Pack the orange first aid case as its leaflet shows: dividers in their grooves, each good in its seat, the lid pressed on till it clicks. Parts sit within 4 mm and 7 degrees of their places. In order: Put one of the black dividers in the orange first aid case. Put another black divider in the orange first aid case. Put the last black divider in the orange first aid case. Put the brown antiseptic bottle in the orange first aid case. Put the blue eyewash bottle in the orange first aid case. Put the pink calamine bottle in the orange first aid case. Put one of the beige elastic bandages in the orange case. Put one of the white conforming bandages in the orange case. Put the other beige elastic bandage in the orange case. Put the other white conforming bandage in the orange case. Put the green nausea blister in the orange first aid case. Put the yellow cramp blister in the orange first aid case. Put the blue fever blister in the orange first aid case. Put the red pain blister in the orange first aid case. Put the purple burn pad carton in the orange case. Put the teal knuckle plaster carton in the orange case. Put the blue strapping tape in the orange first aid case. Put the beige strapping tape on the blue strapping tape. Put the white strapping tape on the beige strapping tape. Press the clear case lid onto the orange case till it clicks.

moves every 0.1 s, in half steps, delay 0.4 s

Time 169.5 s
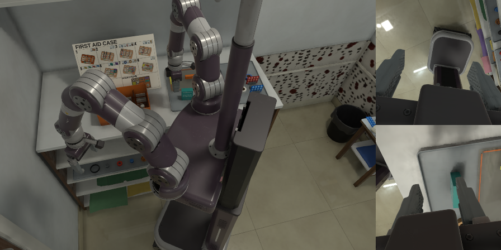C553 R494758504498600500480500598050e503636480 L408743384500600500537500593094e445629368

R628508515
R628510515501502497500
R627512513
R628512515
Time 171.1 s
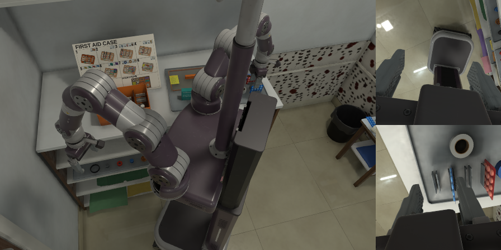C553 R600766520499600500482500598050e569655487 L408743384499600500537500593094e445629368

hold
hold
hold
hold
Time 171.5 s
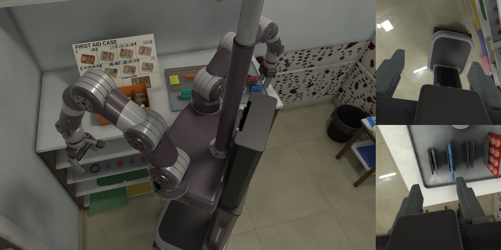C553 R611767521499600500482500598050e576661487 L408743384499600500537500593094e445629368

hold
hold
R497498499
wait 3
R490510511500500500478
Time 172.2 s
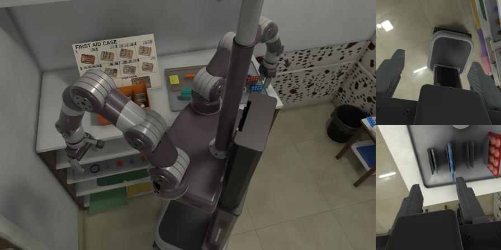C553 R610767521500600500482500598050e576661487 L408743384499600500537500593094e445629368

R481524526
R480536528
R483540522
R490538511502502499500
R496532502
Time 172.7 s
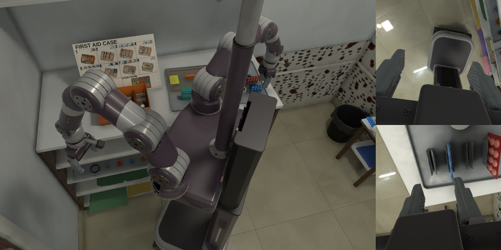C553 R609768522500600500482500598029e575662487 L408743384499600500537500593094e445629368

R499524498
R498518496
hold
hold
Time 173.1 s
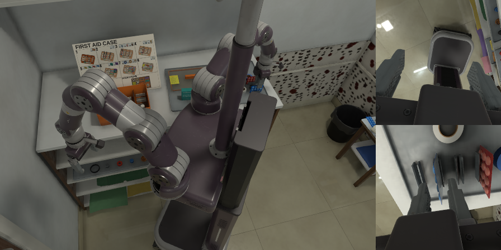C553 R606777527500600500483500599028e574669492 L408743384499600500537500593094e445629368

hold
R499498498500500500472
hold
hold
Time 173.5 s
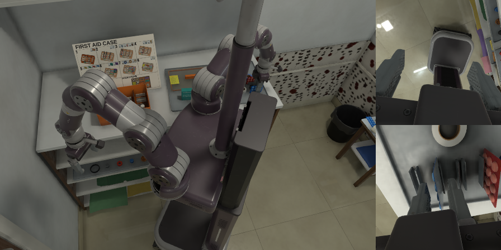C553 R606781527500600500483500599028e575673492 L408743384499600500537500593094e445629368

hold
hold
hold
R499476498
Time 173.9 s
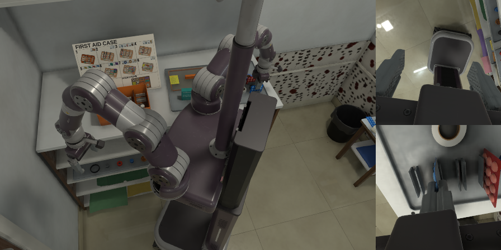C553 R606781527500600500483500599003e575673492 L408743384499600500537500593094e445629368

R499450498
R499430498
R499422498
R500418500
R496420500
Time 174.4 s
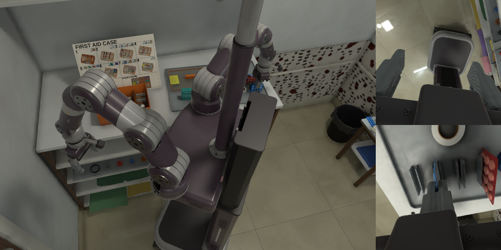C553 R606778527500600500483500599003e575671492 L408743384499600500537500593094e445629368

R468432496
R436446493
R401470488500498500500
R376488486
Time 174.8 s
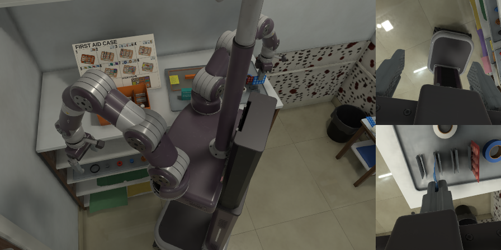C553 R606762527500600501483500599003e572659489 L408743384499600500537500593094e445629368

R367498483
R367498483
R365498484499498503500
R367498483
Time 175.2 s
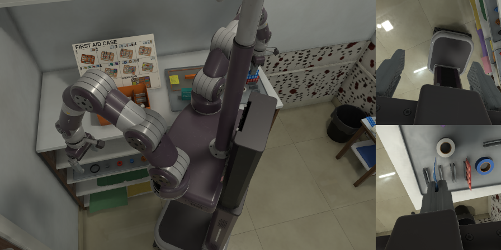C553 R590753526501600501482499598003e563647487 L408743384499600500537500593094e445629368

R369498484
R367500483
R365500484499498503500
R367498483
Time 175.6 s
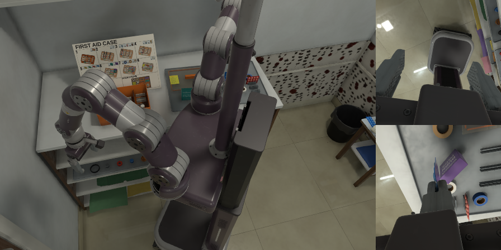C553 R561753523501600501482500598003e548639486 L408743384499600500537500593094e445629368

R368498483
R367498485
R367500485
R369500484502498504500
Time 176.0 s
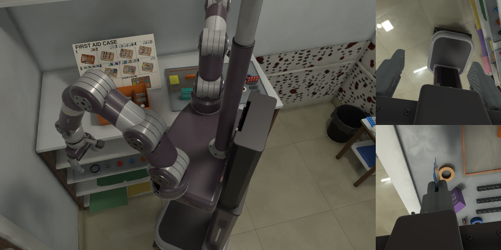C553 R532753520501600500481500598003e531636486 L408743384499600500537500593094e445629368

R367502483
R367502485
R367502485
R367502485499498503500
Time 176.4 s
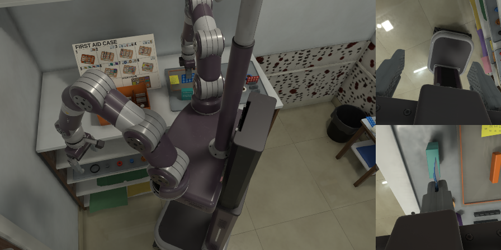C553 R504753517501600500481500598003e515635484 L408743384499600500537500593094e445629368

R366504486
R367506485
R366506486
R367506485502498504500
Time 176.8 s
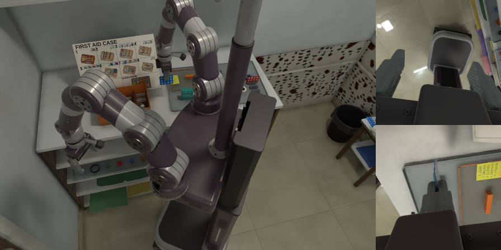C553 R479754514501600501480499598003e498638482 L408743384499600500537500593094e445629368

R372506485
R385506486
R413504490
R443502494
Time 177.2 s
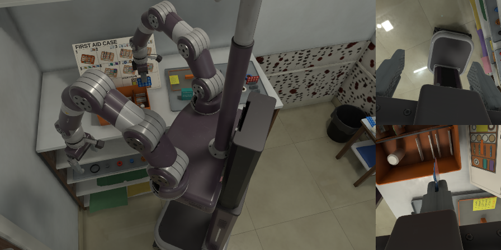C553 R447755511501600501479500598003e482645479 L408743384499600500537500593094e446629368

R472500497
hold
hold
hold
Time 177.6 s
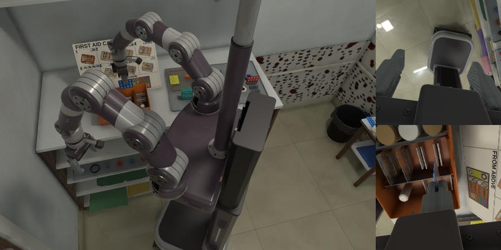C553 R425756508500600501478499598003e470655477 L408743384499600500537500593094e446629368

hold
hold
R502508499497498499500
R504520500
R504534500
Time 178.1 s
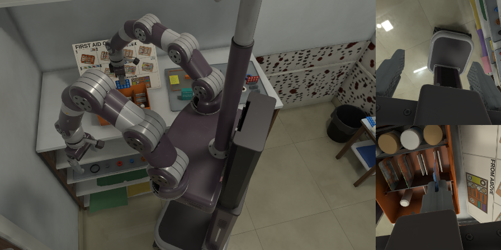C553 R423757508499600501478499598003e468657476 L408743384499600500537500593094e446629368

R502544499
R501550497
R501550497
R502538499
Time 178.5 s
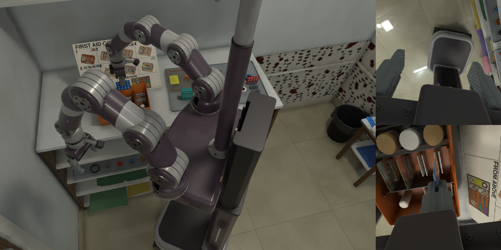C553 R423760508500600500477500597003e468659477 L408743384499600500537500593094e446629368

R502526499
R504512498
hold
R502498499500498500500
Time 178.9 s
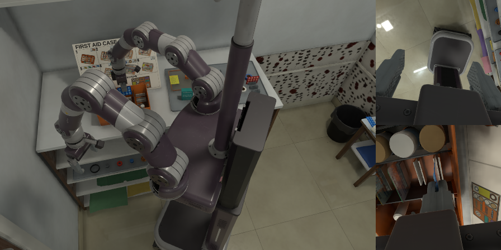C553 R423771508500600500477500597003e465666479 L408743384499600500537500593094e446629368

hold
hold
hold
R501496497
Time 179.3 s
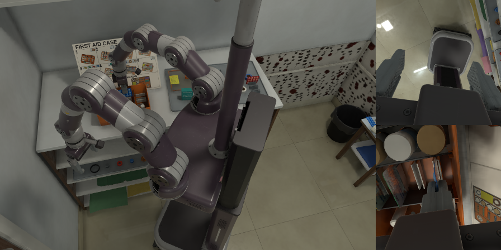C553 R423773508500600500477500597003e465669479 L408743384499600500537500593094e446629368

R501500497
R501504497
R502508499
R502510499
R502510499
R501508497503500501500
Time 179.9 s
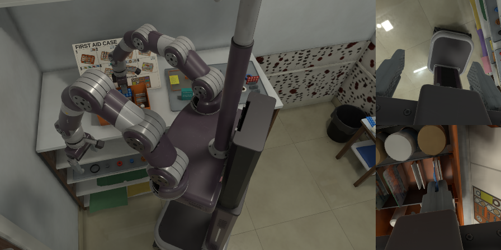C553 R423774508500600500477500597003e465669479 L408743384499600500537500593094e446629368

R501508497
R503510497
R504510498
R502508499
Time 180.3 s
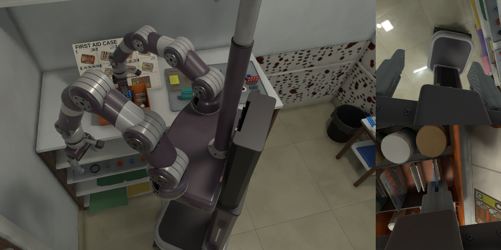C553 R423776508500600500477500597003e464671480 L408743384499600500537500593094e446629368

R502508499
R501510497
R501508497
R501502497501502502500
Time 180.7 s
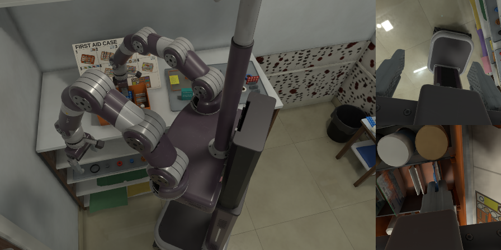C553 R423778508500600501477499597003e464673479 L408743384499600500537500593094e446629368

hold
R502498499500500500500
hold
hold
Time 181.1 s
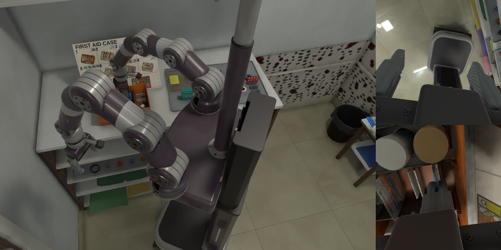C553 R423781508500600501477499597003e464675480 L408743384499600500537500593094e446629368

hold
hold
hold
R502498499500500500510
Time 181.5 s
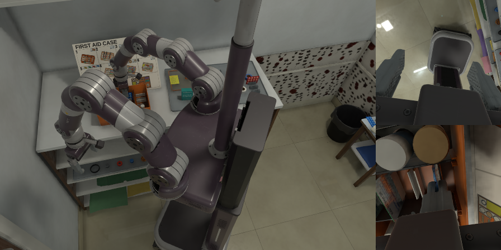C553 R423781508499600501477499597003e464675480 L408743384500600500537500593094e446629368

R502498499500500500509
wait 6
R503496497
hold
R504498498
hold
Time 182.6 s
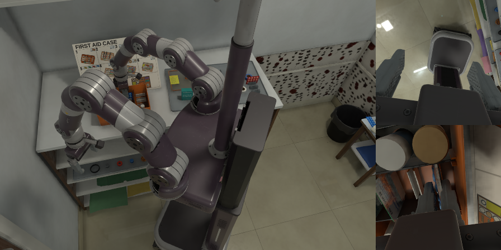C553 R423781508499600501477499597012e464675480 L408743384499600500537500593094e446629368

hold
R501478497
R501458497
R502442499
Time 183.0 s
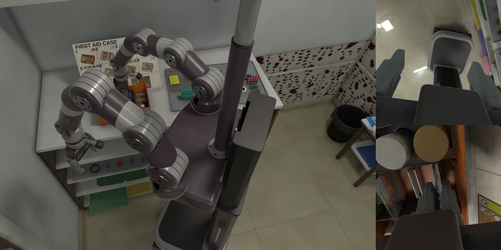C553 R423781508499600501477499597012e464674480 L408743384499600500537500593094e446629368

R506434499500500500538
R528438503
R558450508
R591470515
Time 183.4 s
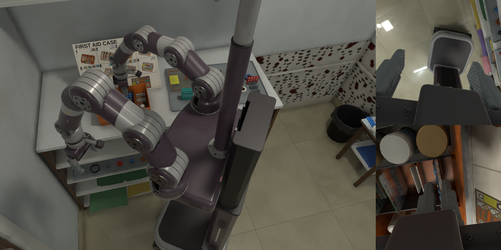C553 R423775508499600501477499597012e465671479 L408743384500600500537500593094e446629368

R615490518
R628498519499502498500
R628498519
R627498517
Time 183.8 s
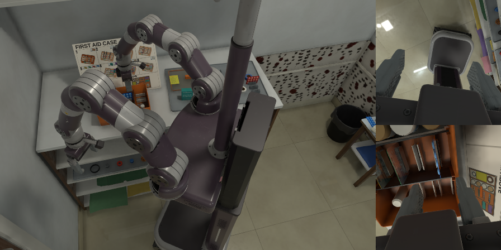C553 R431764509498600501477499597050e470658479 L408743384500600500537500593094e446629368

R625498518
R628500519499502498500
R628500519
R625498518
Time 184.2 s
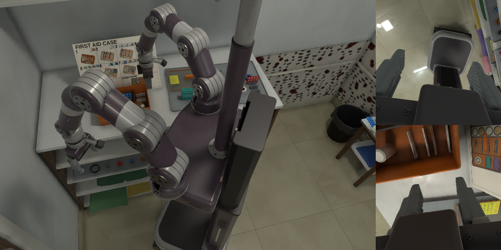C553 R458763514498600501478499598050e483650483 L408743384500600500537500593094e446629368

R627498517
R628500519
R623500519501502497500
R626500520
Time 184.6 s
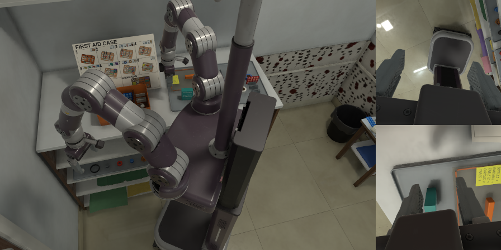C553 R485763519498600500479499598050e498645488 L408743384500600500537500593094e445629368

R628500519
R626500520
R626500520501502497500
R626500520
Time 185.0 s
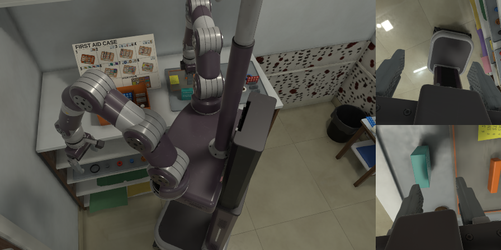C553 R508763523498600500479499598050e515644492 L408743384500600500537500593094e445629368

R626502520
R628504519
R626504520499502498500
R626504520
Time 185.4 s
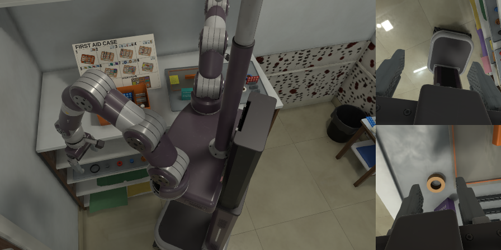C553 R535764527499600500480499598050e532645494 L408743384500600500537500593094e445629368

R628506519
R628508519
R624506521
R619506518501502497500
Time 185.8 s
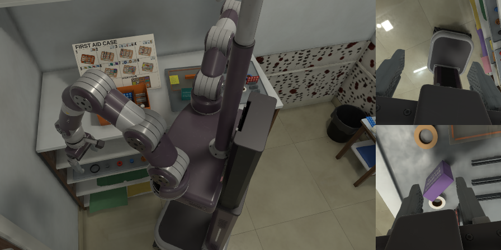C553 R562765532499600500481500598050e548650495 L408743384500600500537500593094e445629368

R607506515
R579504512
R551502508
R528500503
